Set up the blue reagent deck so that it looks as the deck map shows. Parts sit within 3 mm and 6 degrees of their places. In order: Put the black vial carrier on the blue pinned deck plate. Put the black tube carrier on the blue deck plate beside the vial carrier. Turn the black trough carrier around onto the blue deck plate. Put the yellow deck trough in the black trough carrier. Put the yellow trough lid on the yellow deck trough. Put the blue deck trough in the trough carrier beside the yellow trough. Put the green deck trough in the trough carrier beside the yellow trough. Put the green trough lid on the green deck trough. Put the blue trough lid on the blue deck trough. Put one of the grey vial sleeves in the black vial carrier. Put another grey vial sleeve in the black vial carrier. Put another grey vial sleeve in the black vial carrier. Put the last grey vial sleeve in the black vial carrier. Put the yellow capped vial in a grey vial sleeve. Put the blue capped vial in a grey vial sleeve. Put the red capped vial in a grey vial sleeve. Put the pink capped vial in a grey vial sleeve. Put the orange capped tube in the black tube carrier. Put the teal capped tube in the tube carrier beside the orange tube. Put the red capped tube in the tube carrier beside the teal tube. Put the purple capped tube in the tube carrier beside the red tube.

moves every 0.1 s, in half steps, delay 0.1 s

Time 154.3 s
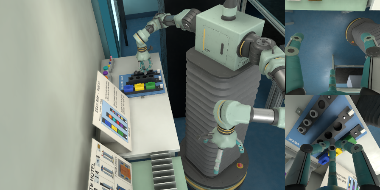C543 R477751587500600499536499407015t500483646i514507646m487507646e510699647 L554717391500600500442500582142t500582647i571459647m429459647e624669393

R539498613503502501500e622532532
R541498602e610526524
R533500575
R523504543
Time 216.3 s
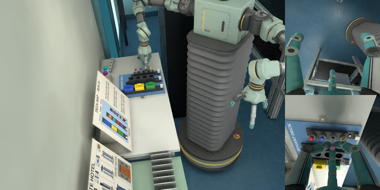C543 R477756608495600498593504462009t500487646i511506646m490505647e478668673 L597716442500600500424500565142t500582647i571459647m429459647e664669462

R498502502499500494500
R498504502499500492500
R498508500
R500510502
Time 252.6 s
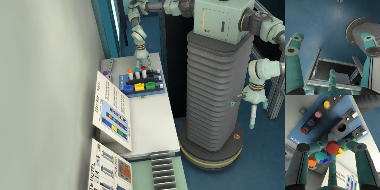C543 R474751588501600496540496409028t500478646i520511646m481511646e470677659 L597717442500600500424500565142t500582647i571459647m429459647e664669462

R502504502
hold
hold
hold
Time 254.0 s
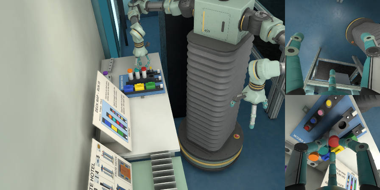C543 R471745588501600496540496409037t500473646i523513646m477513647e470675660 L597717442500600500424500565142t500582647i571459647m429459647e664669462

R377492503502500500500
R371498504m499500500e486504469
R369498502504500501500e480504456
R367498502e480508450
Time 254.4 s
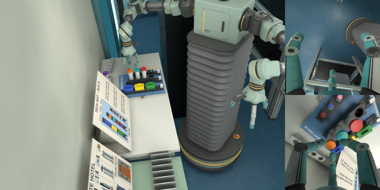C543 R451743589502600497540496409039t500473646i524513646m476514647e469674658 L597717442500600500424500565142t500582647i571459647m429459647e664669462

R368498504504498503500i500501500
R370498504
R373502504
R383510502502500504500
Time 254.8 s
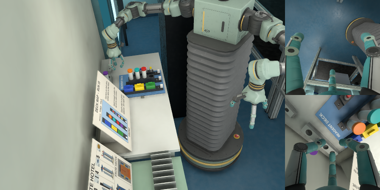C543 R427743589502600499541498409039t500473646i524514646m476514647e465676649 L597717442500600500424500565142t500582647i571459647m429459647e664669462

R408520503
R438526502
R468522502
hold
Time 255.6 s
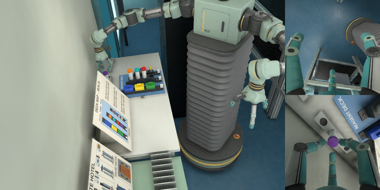C543 R408748590500600500541500409039t500473646i524514646m476514647e462681635 L597716442500600500424500565142t500582647i571459647m429459647e664669462

R506512499
R506524499
R504532500
R502530502
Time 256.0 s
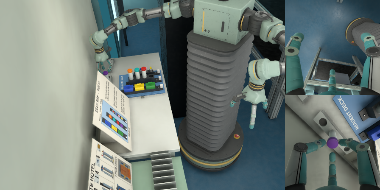C543 R408750590500600500541500409039t500473646i524514646m476514647e462682634 L597717442500600500424500565142t500582647i571459647m429459647e664669462

R502522502
R502510502500498502500
hold
hold
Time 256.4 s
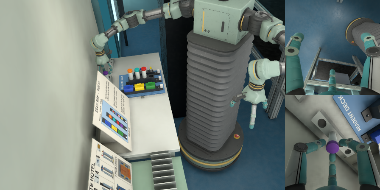C543 R408755590500600500541500409039t500473646i524514646m476514647e463684633 L597717442500600500424500565142t500582647i571459647m429459647e664669462

hold
Rt500503500i497498500m504498500
Rt500504500i496497500m505498500
Rt500504500m505498500
Rt500504500i496498500m505497500
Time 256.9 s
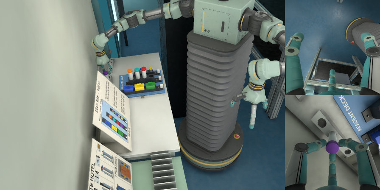C543 R408755589500600500542500409034t500475646i522513646m478512647e463684634 L597716442500600500424500565142t500582647i571459647m429459647e664669462

Rt500499500i498499500m501500500
Rt500502499i496498498m504497498
Rt500506498i492495496m508495496
Rt500508497i491495495m510494495
R502494502i491495496
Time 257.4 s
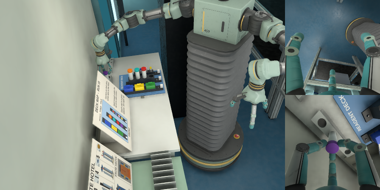C543 R408755589500600500542500409030t500476646i520511646m480511647e463684634 L597717442500600500424500565142t500582647i571459647m429459647e664669462

R502482502
R504464501i492495497m509496496
R508432501
R516406502
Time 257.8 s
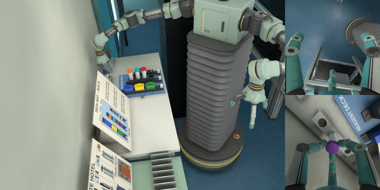C543 R408753589500600500542500409029t500477646i519511646m481511646e462683634 L597717442500600500424500565142t500582647i571459647m429459647e664669462

R534390502
R555388501
R575392501
R587400501500498498500
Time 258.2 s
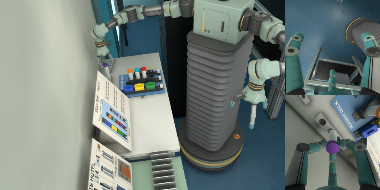C543 R413736589499600500542500409029t500477646i520511646m481511646e463676641 L597716442500600500424500565142t500582647i571459647m429459647e664669462

R599412502
R609426501
R619448501500496498500
R625468501
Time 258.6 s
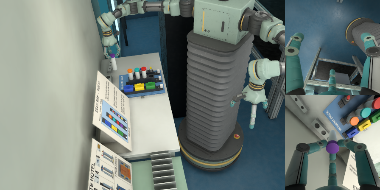C543 R429720589499600500543500410029t500477646i520511646m481511646e465669650 L597716442500600500424500565142t500582647i571459647m429459647e664669462

R631486502502494498500
R633494502
R633498502500496496500
R633498502500496496500
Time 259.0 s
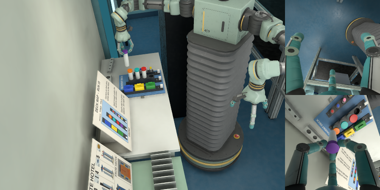C543 R451716589499600500545501411029t500477646i520511646m481511646e468667657 L597716442500600500424500565142t500582647i571459647m429459647e664669462

R633498500500496496500
R629500500
R611500500500498498500
R589500501500498498500
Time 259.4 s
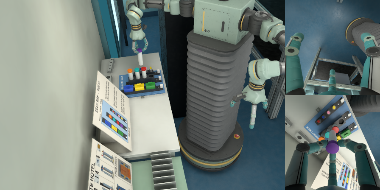C543 R474716589499600500547500412029t500477646i520511646m481511646e469666659 L597716442500600500424500565142t500582647i571459647m429459647e664669462

R555504501i491495496m508494497
R528514501
R510540501
R504566501
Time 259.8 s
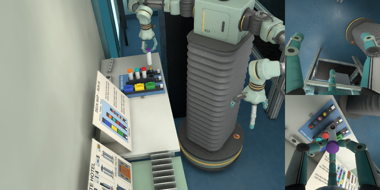C543 R485717589500600500548500412029t500477646i520511646m481511646e468666657 L597717442500600500424500565142t500582647i571459647m429459647e664669462

R502592502
R500600502
R500586504
R502558502
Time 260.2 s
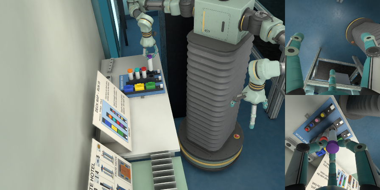C543 R486732589500600500548500412029t500477646i520511646m481511647e468671657 L597717442500600500424500565142t500582647i571459647m429459647e664669462

R502528502
hold
hold
hold
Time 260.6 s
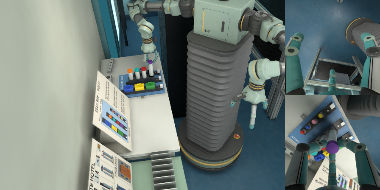C543 R486740589500600500548500412029t500477646i520511646m481511647e468674657 L597717442500600500424500565142t500582647i571459647m429459647e664669462

hold
R500498502
R500500500500500502500
hold
R500502500500498504500e495496491
R500504502
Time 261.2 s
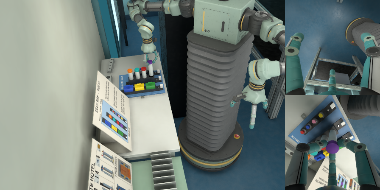C543 R486740589500600500548500412029t500477646i520511646m481511647e468674657 L597717442500600500424500565142t500582647i571459647m429459647e664669462

R500508502m509495496
R502510502
R502510502
R502510502
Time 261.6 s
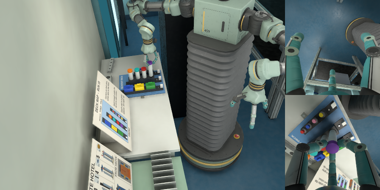C543 R485741589498600500549501413029t500477646i520511646m481511647e468674656 L597717442500600500424500565142t500582647i571459647m429459647e664669462

R500510502
R500512502
R502512502
R502512502
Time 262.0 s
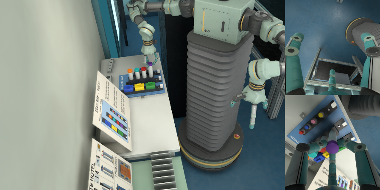C543 R485744589498600500549501413029t500477646i520511646m481511647e468675656 L597717442500600500424500565142t500582647i571459647m429459647e664669462

R502510502
R502510502
R502510502
R500510502
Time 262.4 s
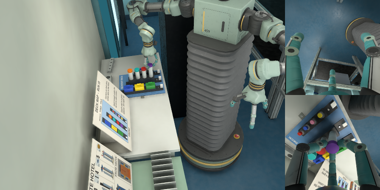C543 R485746589498600500549501413029t500477646i520511646m481511647e468676656 L597717442500600500424500565142t500582647i571459647m429459647e664669462

R500510502
R500512502
R502512502
R502512502
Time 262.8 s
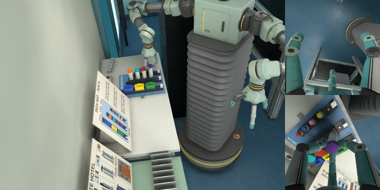C543 R485748589498600500549501413029t500477646i520511646m481511647e468676656 L597717442500600500424500565142t500582647i571459647m429459647e664669462

R502510500
R500510502
R500510502
hold
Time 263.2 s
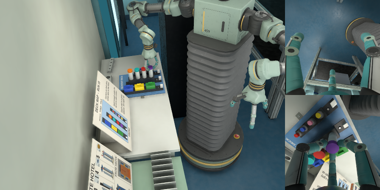C543 R485751589498600500549501413029t500477646i520511646m481511647e468678655 L597717442500600500424500565142t500582647i571459647m429459647e664669462

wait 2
R502498502t500503499i496497499m505498498
R502496502t500501500i499500500m501500500
Rt500499500i501501500m499501500
R502492502t500497500i502501500m498501500
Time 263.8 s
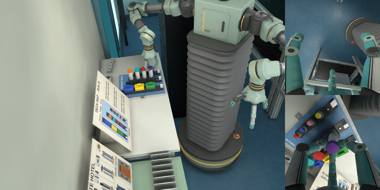C543 R485752589498600500549501413030t500477646i520511646m481511647e468678655 L597717442500600500424500565142t500582647i571459647m429459647e664669462

R500484502
R500470502
R500446502m498501500
R502424502i501501500m498501500
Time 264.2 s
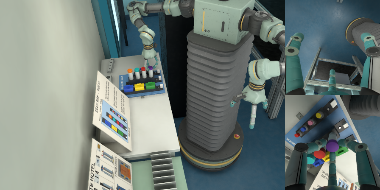C543 R485750589498600500549501413034t500474646i522512646m479512647e468677655 L597717442500600500424500565142t500582647i571459647m429459647e664669462

R502402500
R502392502i501501500
R502392502t500499500
R502402502
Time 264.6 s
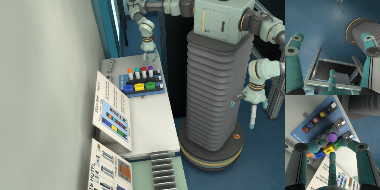C543 R485734589498600500549501413036t500474646i523513646m477513647e468671657 L597717442500600500424500565142t500582647i571459647m429459647e664669462

R502424502
R500448502
R500474502
hold
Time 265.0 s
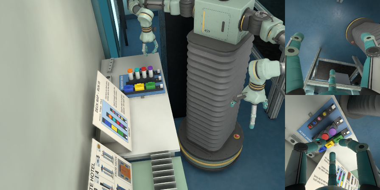C543 R485720589498600500549501413037t500473646i523513647m477513647e468666657 L597717442500600500424500565142t500582647i571459647m429459647e664669462

hold
hold
hold
hold
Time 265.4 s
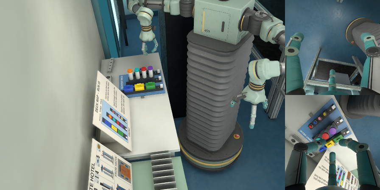C543 R485719589498600500549501413037t500473646i523513647m477513647e468666656 L597717442500600500424500565142t500582647i571459647m429459647e664669462

hold
hold
hold
hold
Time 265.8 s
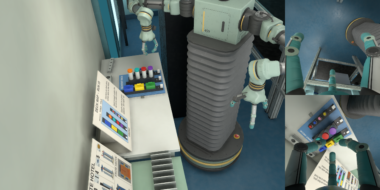C543 R485719589498600500549501413037t500473646i523513647m477513647e468666656 L597717442500600500424500565142t500582647i571459647m429459647e664669462

hold
hold
R502496502
done
